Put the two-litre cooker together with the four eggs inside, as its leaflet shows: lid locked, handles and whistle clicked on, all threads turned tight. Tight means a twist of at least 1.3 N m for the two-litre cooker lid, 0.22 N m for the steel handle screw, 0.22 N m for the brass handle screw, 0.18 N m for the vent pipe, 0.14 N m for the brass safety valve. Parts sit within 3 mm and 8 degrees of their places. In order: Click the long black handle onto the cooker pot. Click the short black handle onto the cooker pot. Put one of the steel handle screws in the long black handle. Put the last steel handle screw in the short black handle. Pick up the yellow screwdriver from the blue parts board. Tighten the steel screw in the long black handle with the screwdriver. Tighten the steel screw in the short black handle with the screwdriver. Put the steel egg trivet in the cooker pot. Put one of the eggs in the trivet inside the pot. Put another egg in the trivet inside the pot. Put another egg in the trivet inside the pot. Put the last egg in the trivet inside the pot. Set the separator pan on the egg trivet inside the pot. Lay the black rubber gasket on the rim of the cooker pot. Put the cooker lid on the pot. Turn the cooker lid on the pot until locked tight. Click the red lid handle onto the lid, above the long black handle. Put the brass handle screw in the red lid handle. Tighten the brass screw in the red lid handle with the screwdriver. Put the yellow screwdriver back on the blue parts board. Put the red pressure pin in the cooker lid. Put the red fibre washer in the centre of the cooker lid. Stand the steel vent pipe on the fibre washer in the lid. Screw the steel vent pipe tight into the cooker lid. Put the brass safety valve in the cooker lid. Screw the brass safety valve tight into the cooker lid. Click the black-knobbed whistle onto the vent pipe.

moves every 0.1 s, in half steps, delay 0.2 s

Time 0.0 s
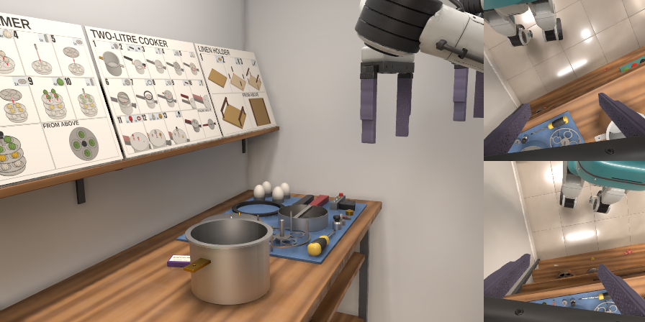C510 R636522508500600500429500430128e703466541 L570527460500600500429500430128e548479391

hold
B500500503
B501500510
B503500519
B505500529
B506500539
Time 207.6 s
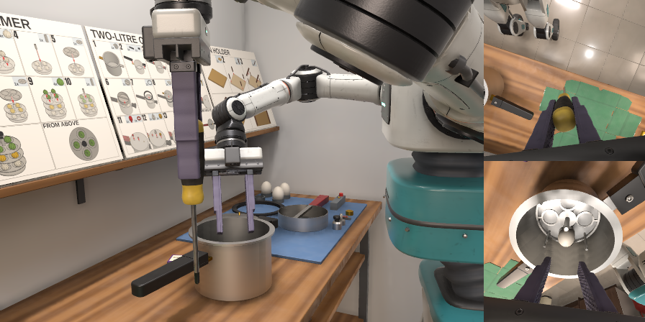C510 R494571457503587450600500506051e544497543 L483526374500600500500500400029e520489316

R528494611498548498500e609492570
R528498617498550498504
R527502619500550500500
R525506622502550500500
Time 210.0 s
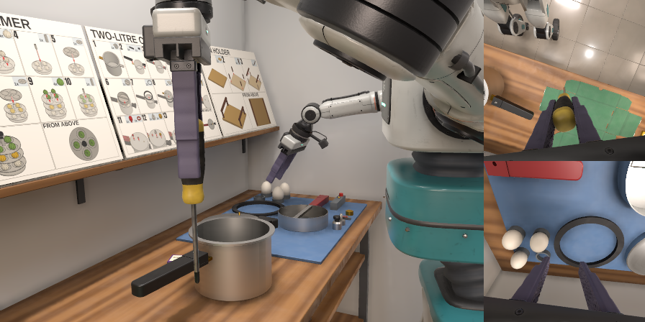C510 R525578614456585528445499417055e622507565 L483525374500600500500500400029e520488316

R497518595502534500500
R486520573502524500500
R480518543502514502500
R481516521
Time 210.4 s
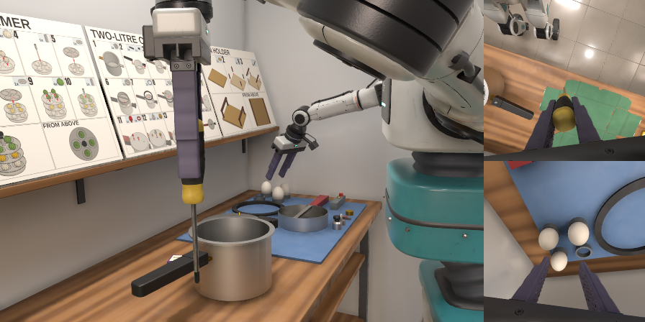C510 R527582639467585541422500438055e607505568 L483525374500600500500500400029e520488316

R487510508502500500500
hold
hold
hold
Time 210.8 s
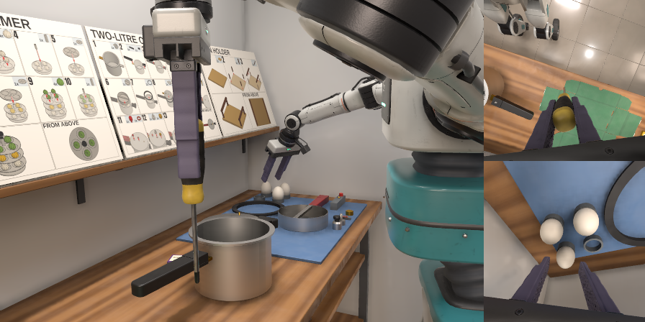C510 R524585645470585543418500443055e597505568 L483525374500600500500500400029e520488316

R496506503
R495516505
R493526507
R489532512
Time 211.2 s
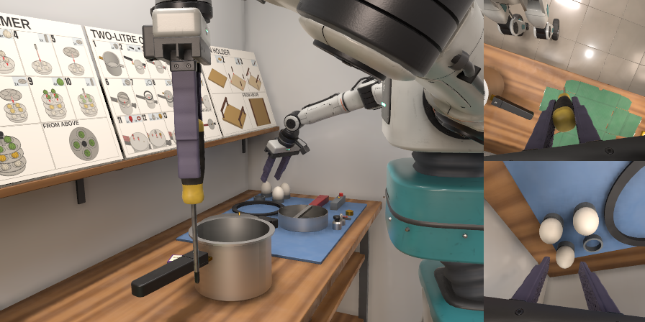C510 R523586645469585543418500443055e597506568 L483525374500600500500500400029e520488316

R488534514
R490530514
R491524511
R493518509
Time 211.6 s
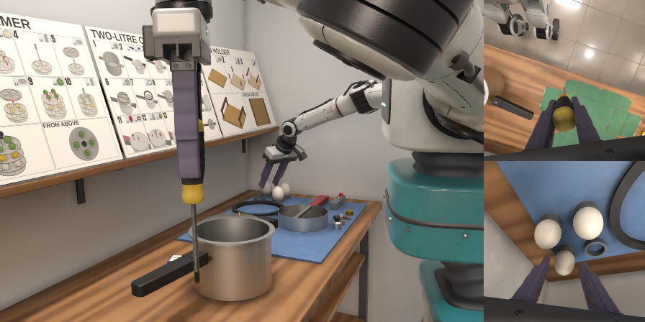C510 R521592648470585543418500443055e590509567 L483525374500600500500500400029e520488316

R495512507
R499508504
R498504502
hold
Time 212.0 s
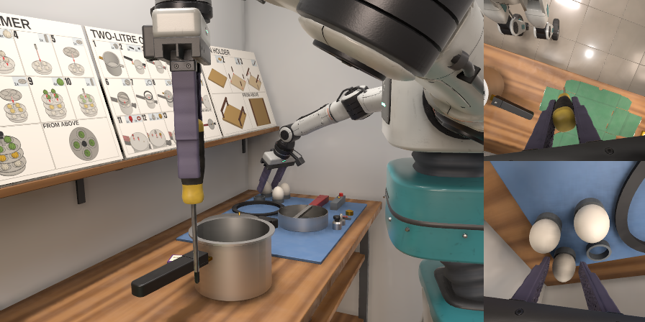C510 R520596650470585543418500443055e585513566 L483526374500600500500500400029e520488316

hold
R502500500500502500497
hold
hold
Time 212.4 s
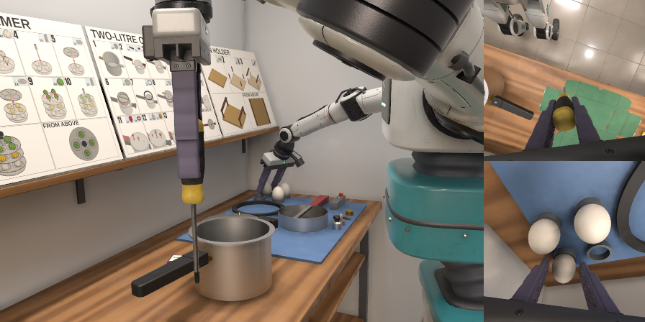C510 R519597650469585543418500443055e584513566 L483526374500600500500500400029e520488316

hold
R500500500500500500497
hold
R500500500500500500497
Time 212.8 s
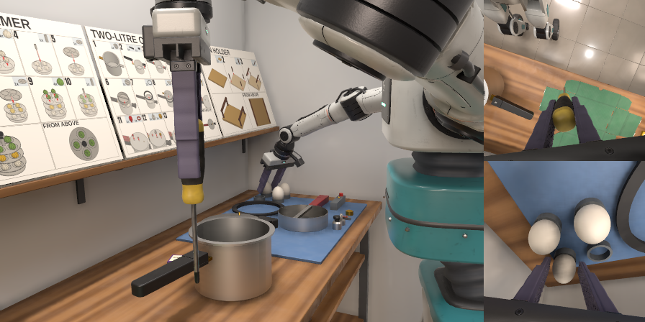C510 R520597650470585544418500443052e584513566 L483525374500600500500500400029e520488316

hold
R498500500500500500497
hold
R500500500500498500497
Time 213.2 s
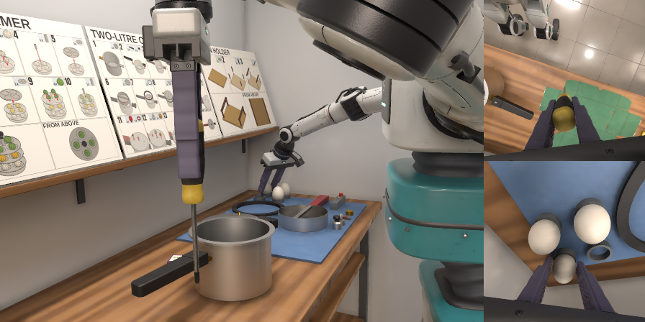C510 R520597650470585544418500443046e584513566 L483525374500600500500500400029e520488316

hold
hold
hold
R500490500
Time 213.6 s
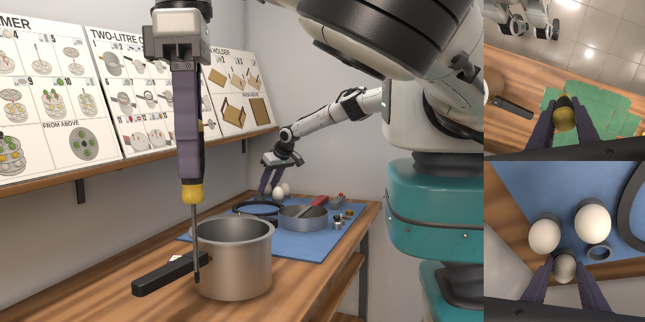C510 R520597650469585543418500443042e584513566 L483525374500600500500500400029e520488316

R502478498
R511462490
R520450481
R532442471
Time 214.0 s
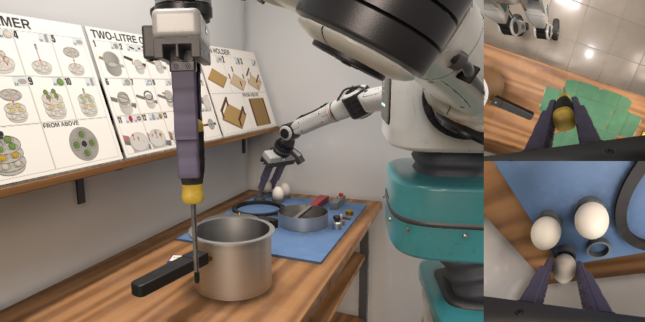C510 R520594649470585544418500443042e586512566 L483526374500600500500500400029e520488316

R539440460
R537446448500502500500
R525454436498504500500
R505466419498506500500
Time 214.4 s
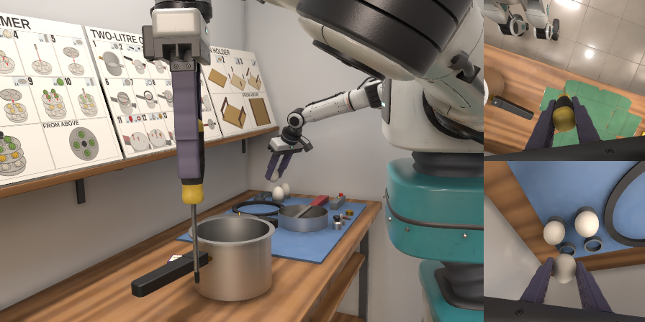C510 R527581642470585544418500443042e602505568 L483526374500600500500500400029e520488316

R488476401500508498500
R476482388500508498500
R469486379498510500500
R467490375498512500500
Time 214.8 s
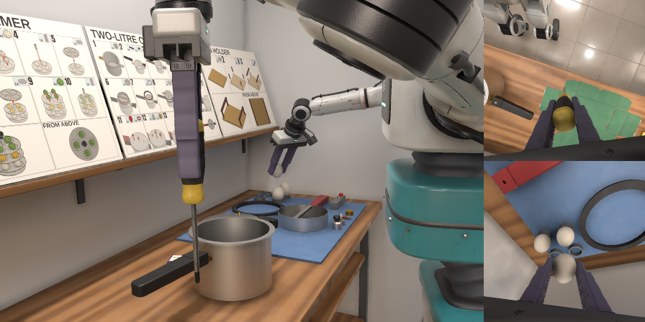C510 R527574623472584546415500447042e615505566 L483525374500600500500500400029e520488316

R466490373498512498500
R466490373498510498500e450482507 Le502500500
R466490373498510498500
R467488375500512500500
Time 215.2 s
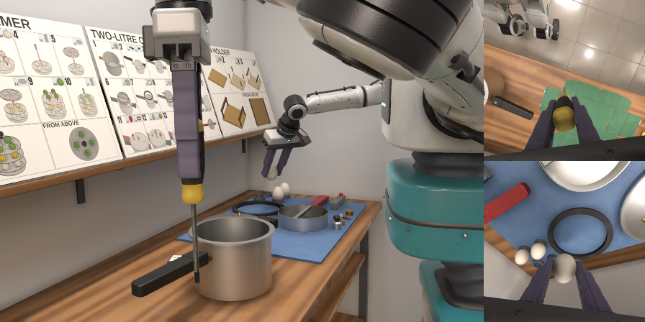C510 R520571596476585548411500455042e613505567 L483525374500600500500500400029e520488316

R468492373498510498500
R467490375498510498500
R469490375498510498500e388470481
R469490375500510500500e383468470
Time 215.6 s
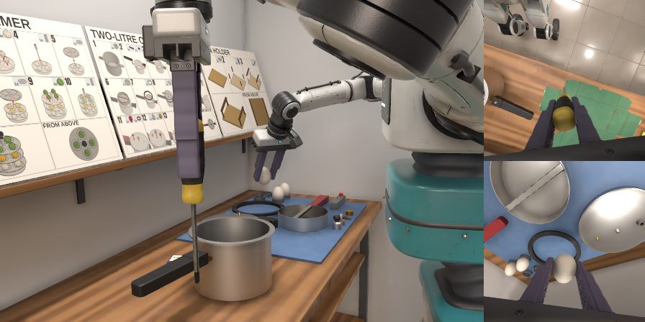C510 R513568570480584550407500462042e597500568 L483525374500600500500500400029e520488316

R469488377500512500500e381470458
R469488377498512500500e381480446
R467486375498510500500e386484437
R469488375498510500500e391486424
